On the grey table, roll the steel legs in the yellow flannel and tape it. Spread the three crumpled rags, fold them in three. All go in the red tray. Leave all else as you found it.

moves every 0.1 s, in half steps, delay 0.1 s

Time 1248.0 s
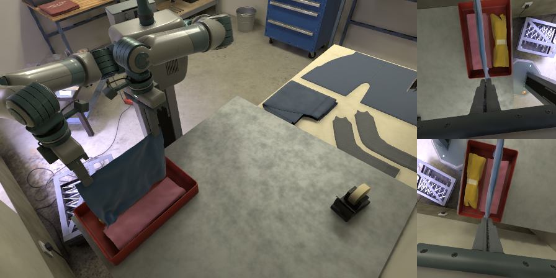C547 R407651351500600500575500433002e341608398 L447651394500600500425500566003e499602461

R466518501499508502500 L475518493500508500500
R473518504 L481520498
R481518508 L488520503
R488520508 L491522508
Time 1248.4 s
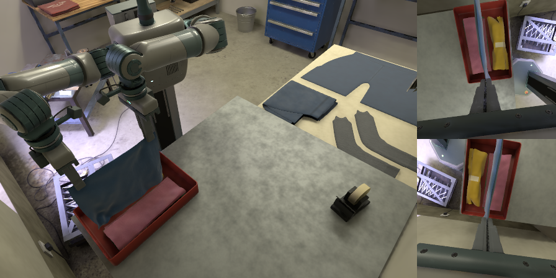C547 R401655350500600500572500430002e336611399 L443654392500600500428500569003e494604459

R494520511 L494522511
R498522512 L496522512
R500520513 L499520514
R501518511 L500518513
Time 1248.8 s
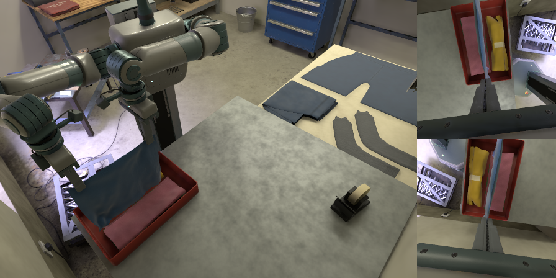C547 R400659352500600500572500430002e333613399 L441659393500600500428500570003e495606459

R502512510 L500512513
R502506507 L501506508
hold
hold
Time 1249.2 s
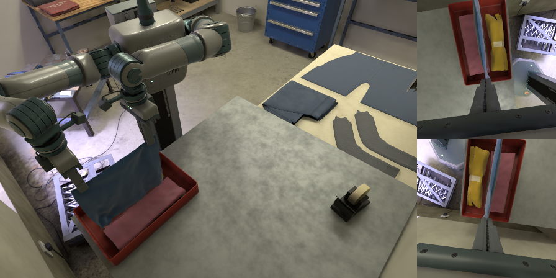C547 R400661353500600500572500430002e332615400 L441661395500600500428500570003e497607458

hold
hold
hold
R505496504 L502498507
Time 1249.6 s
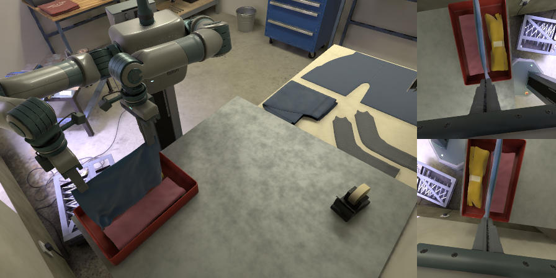C547 R400661353500600500572500430002e332615400 L442661395500600500428500569003e497607458

R506496505
hold
hold
hold
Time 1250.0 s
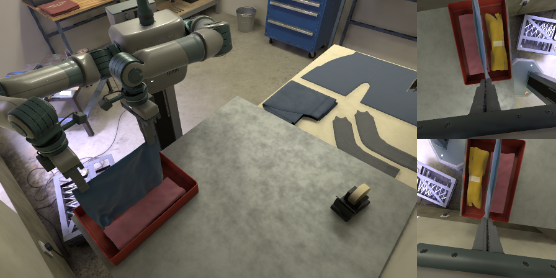C547 R401661353500600500572500430002e332615399 L442661395500600500428500570003e498607459

hold
hold
L502498504
hold
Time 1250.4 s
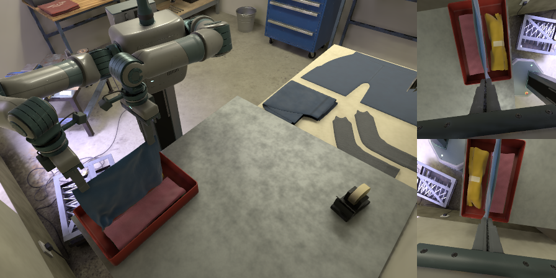C547 R401661353500600500572500430002e332615399 L442661395500600500428500570003e497607459

R500500503 L502500504
R499504504 L498504506
R496508505 L497510507
R494514508501500498500 L495514509
R494516508e493504502 L495518509
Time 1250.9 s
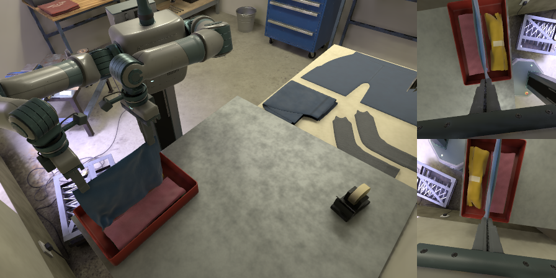C547 R400662353500600500572500430002e332615400 L441663395500600500428500569003e498608458

R497518507 L497518510
R498514506 L498516509
R500512503 L501512506
R502510501 L503510503
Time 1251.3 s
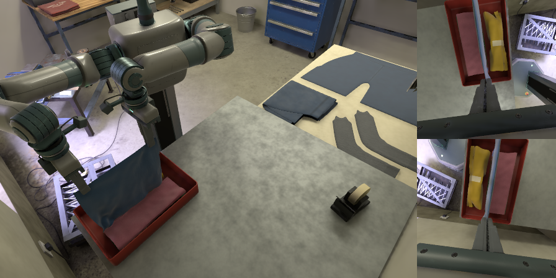C547 R400665354500600500572500430002e330616400 L441665396500600500428500570003e499609458

R504510498 L507510498
R508508496 L509510495
R512510492 L512510492
R516510490 L515512491
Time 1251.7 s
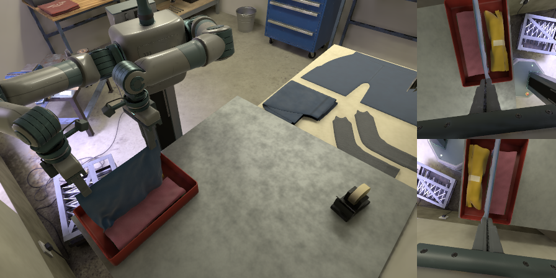C547 R400667353501600500572500430002e331617400 L442667395500600500428500569003e499610458

R517514488 L517514488498502499500
R520514485 L518516487
R521518483 L521518483
R521520483 L521520483
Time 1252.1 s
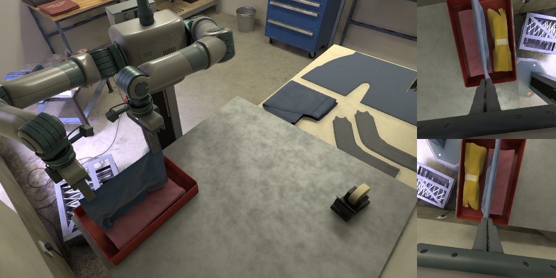C547 R404670350500600500572500430002e334617398 L445670392500600500429500570003e500612457

R521522483 L522522482
R522522482 L521524483
R522524482 L521524483
R521524483 L521524483
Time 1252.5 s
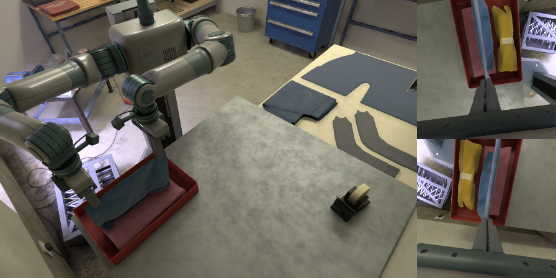C547 R407674347500600501572500430002e337618396 L448674389500600500429500570003e500614456

R521524483 L521526483
R520526485 L521526483
R518526484 L520526485
R520526485 L520526485
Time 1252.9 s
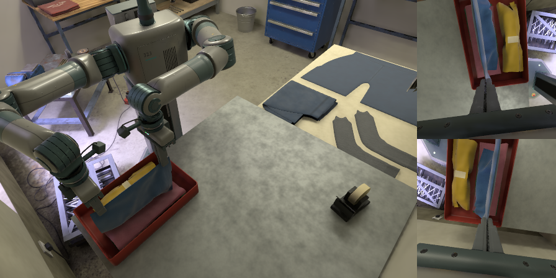C547 R410679343500600500572500430002e342619394 L452679385500600500429500570003e500618455

R520526485 L518526487
R520526485 L518528487
R520526485 L520526485
R520524485 L520526485
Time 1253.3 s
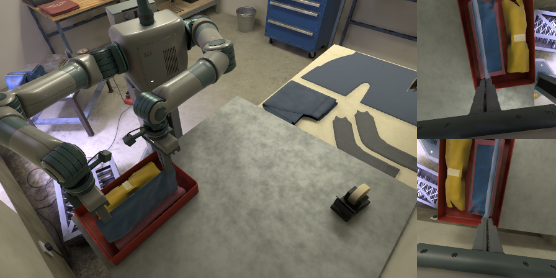C547 R413684340500600501572500430002e345621392 L454684383500600500429500570003e500621455

R520524485 L520524485
R520524485e532504489 L518524487
R517524485 L518524487
R517520485 L518522487
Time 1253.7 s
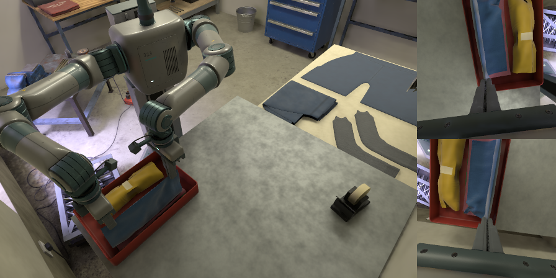C547 R416689337500600501572500430002e350622390 L458689379500600500429500570003e500625454

R516516490 L516518490
R511512493 L512512494
hold
hold
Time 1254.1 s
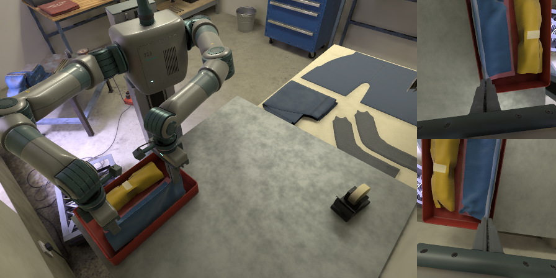C547 R418692335500600500572500430002e352623389 L460692377500600500429500570003e499627453

hold
L500498503
hold
hold
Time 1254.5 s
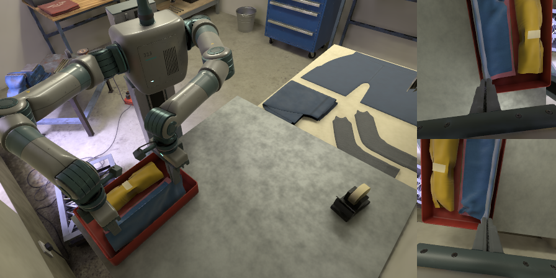C547 R418692335501600500572500430002e352623389 L460691377500600500429500570003e499627453

hold
hold
hold
hold
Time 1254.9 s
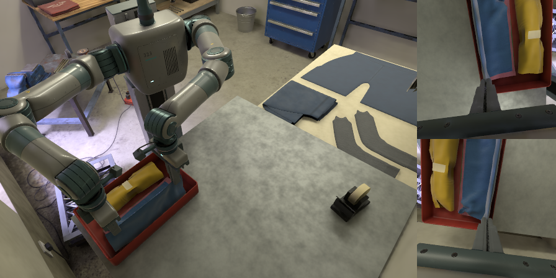C547 R418692335501600500572500430002e352623389 L460692377500600500429500570003e499627453

hold
hold
hold
R500500503497500497500 L501500506497500497500
R500502503494500495500 L501504506494500495500
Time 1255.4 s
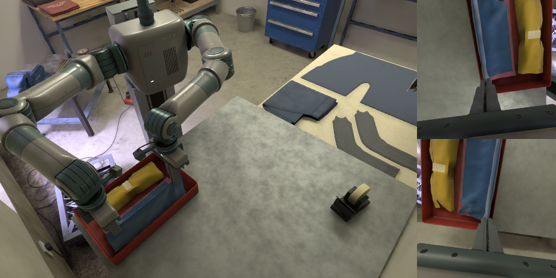C547 R418692335501600500572500430002e352623389 L460692377500600500429500570003e499627453

R499506504489500488500 L499508504489500488500
R499510504484500485500 L497512503484500485500
R496514505482500481500 L496514505482500481500
R495514506481500479500 L494514508482500481500
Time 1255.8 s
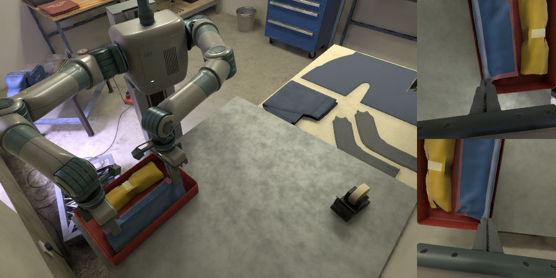C547 R418693335505600495572493431002e347624391 L460693377506600495429508570003e501626454

R494514508481500479500 L494516508482500481500
R492514509482500481500 L492514509481500482500
R492514509484500482500 L492514509484500485500
R491512511487500484500 L491512511487500487500
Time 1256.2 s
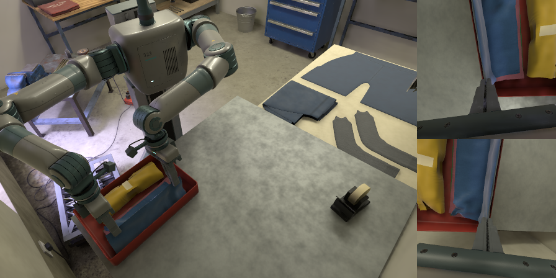C547 R417696335516597484570477432002e336628394 L459696378517597484430523568003e502624455

R491510511490500490500 L491512511490500490500
R488508511493500492500 L488510511493500492500
R487506513 L489508514494500495500
R486506514497500497500 L487506516
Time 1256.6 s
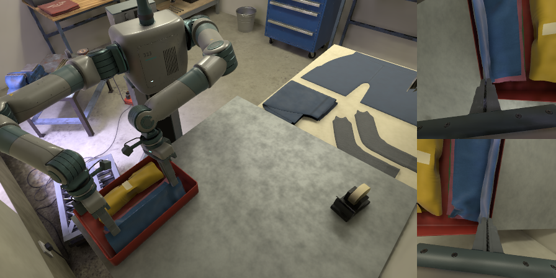C547 R416698336523595478568468434002e328631398 L457698379523595478432532566003e501622455

R483506517497500497500 L485506519497500497500
R481508521497500497500 L481506521
R478510524497500497500 L477508522498500496500
R476512524497500497500 L476510524498500496500
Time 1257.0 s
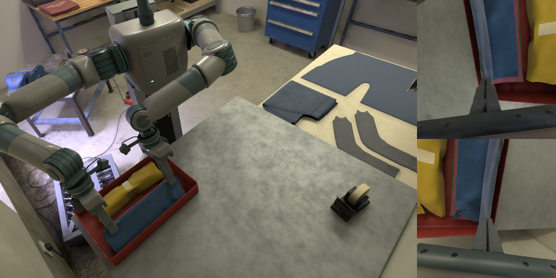C547 R413700339525594476567465435002e324633400 L455700381524594476433534565003e500622455

R476514524498500496500 L476514524495500496500
R477516522497500495500 L477518522495500496500
R478520521497500495500 L477522522495500496500
R478522521495500496500 L478524521497500495500
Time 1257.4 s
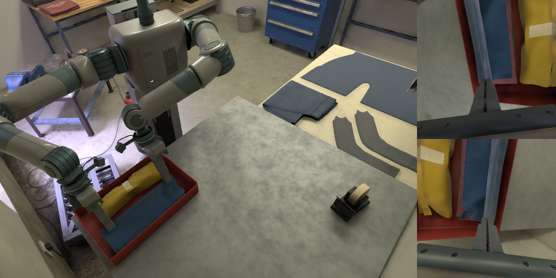C547 R409703343527593474566462435002e317636405 L450703385527593474434538565003e498622454

R479526519495500496500 L479526519495500496500
R482526519495500496500 L482526519495500496500
R485526519495500496500 L486526517495500496500
R487522516495500496500 L487524516
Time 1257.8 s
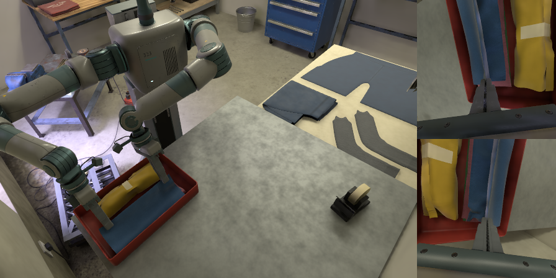C547 R406707345529592472566460436002e313638407 L447707388529591472434540564003e496623454

R490520512 L490522512497500497500
R491520508498500496500 L490520510497500497500
R494518508498500496500 L494518508497500497500
R495516506 L495516506497500497500
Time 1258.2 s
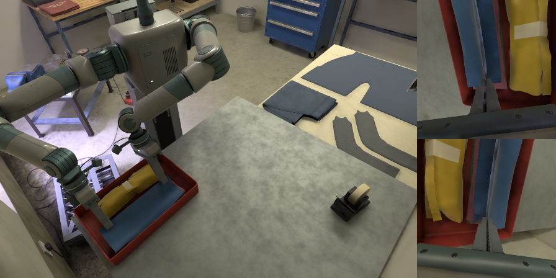C547 R403711347531590470565457437002e309641410 L445711390531590470435543563003e493626453

R498510506497500497500 L498512506497500497500
R499508504 L499508504
hold
R500500503498500499500
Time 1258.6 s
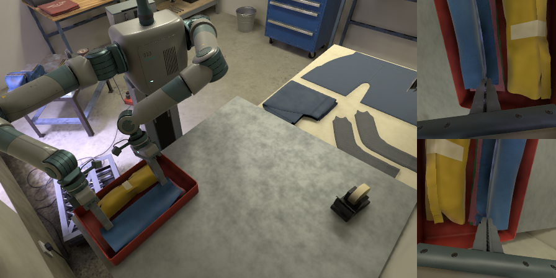C547 R403714348532590469564456437002e309641411 L444714390532590469436545562003e493626453

hold
hold
hold
hold
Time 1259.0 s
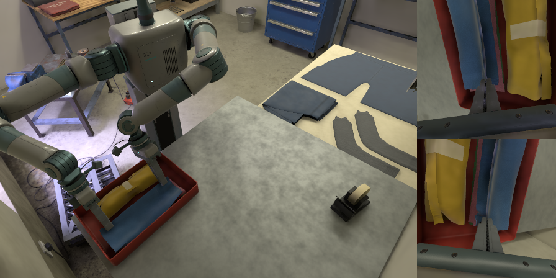C547 R403714348533589469564455438002e308642411 L444714390532589469436545562003e493627453

hold
R497498503500500500490 L499500504498500499490
R496500505498500499500 L496502505
R493502505 L495504506498498496500e487512497
R492502507496500499510 L494502508498498496510e491524495
R495500506496500499505 L494500508498500496505e494528495
